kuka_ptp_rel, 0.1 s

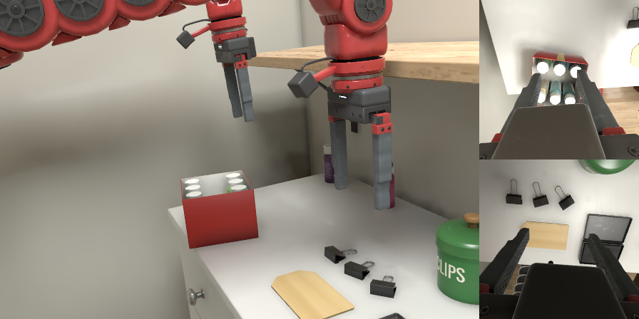R joints -33 33 20 0 -6 -33 -7, 707 -129 156, 0 0 -100, 0 -100 0, 80. L joints 55 34 -35 5 12 -37 19, 668 185 227, 7 0 -100, 1 -100 0, 48. Torso joints 823. Camera 369 -623 376, 32 91 -27, 93 -36 -11

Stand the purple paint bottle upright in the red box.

R: PTP_REL {A1 -1.66, A2 0.03, A3 1.12, A4 0.10, A5 -0.32, A6 -0.06, A7 -0.64}
L: PTP_REL {A1 1.15, A2 -0.06, A3 -0.59, A4 -0.21, A5 -0.44, A6 0.64, A7 -0.14}
